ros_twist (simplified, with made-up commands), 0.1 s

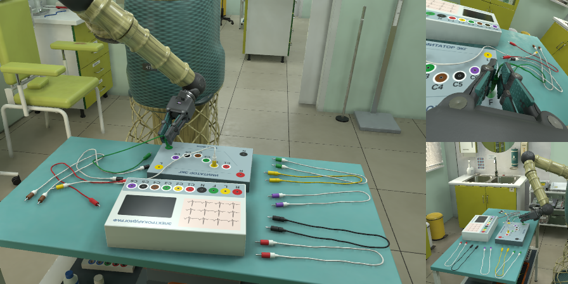R 496 177 95, 88 -13 -46, -15 -99 0, 13. Camera 1505 591 664, -85 -22 -48, -26 97 2

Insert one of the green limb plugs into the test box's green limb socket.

twist: {linear: {x: -0.016, y: 0.005, z: -0.003}, angular: {x: 0.04, y: 0.17, z: -0.04}}
gripper: {position: 0.000}
